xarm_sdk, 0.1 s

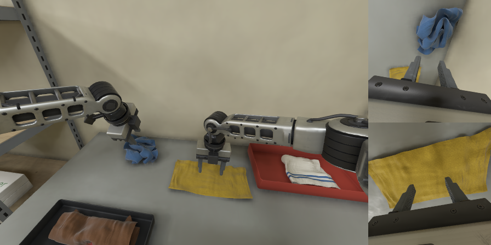R 526 -149 50, 1 -1 -100, -25 -97 0, 67. L 595 120 181, 45 -12 -88, 85 -22 47, 39. Base. Head -6 32. Camera 129 -9 512, 85 -8 -52, -10 -100 0
right.set_servo_cartesian([526.0, -149.1, 50.3, 179.8, -0.4, -14.7])
right.set_gripper_position(517)
left.set_servo_cartesian([594.7, 119.9, 180.7, 152.0, 0.2, 75.3])
left.set_gripper_position(305)
base.move(0.0, 0.0, 0.0)
head.move(-5.7, 31.6)

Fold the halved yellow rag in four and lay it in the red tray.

right.set_servo_cartesian([526.0, -149.1, 33.3, 179.8, -0.1, -14.6])
left.set_servo_cartesian([594.4, 119.9, 180.5, 151.9, 0.2, 75.3])
